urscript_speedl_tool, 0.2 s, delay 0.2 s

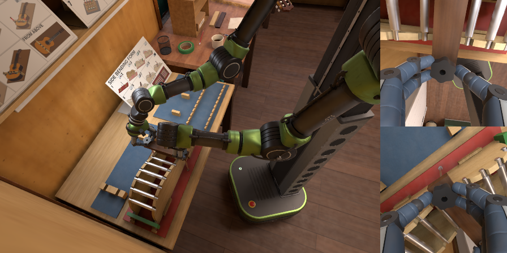R -280 827 497, 5 100 3, 77 -6 63, 28, tips 0 -24 144, 12 21 146, -12 21 147. L -114 827 433, -2 100 -5, 36 6 93, 28, tips 0 24 145, 12 -22 146, -12 -22 146. Base. Camera 1846, -8 83 56, 99 10 0

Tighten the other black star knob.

speedl(in_tool([-0.003, 0.003, 0.000, -0.01, 0.08, -1.32]), a=5) # right
rq_move(187) # right
set_thumb([0.000, 0.000, 0.000]) # right
set_index([0.000, 0.007, 0.001]) # right
set_middle([0.000, 0.005, 0.001]) # right
speedl(in_tool([0.002, -0.002, 0.002, 0.01, -0.06, -1.31]), a=5) # left
rq_move(183) # left
set_thumb([0.000, 0.006, 0.001]) # left
set_index([0.000, -0.005, 0.000]) # left
set_middle([0.000, -0.005, 0.000]) # left
set_base([0.000, 0.000, 0.00])
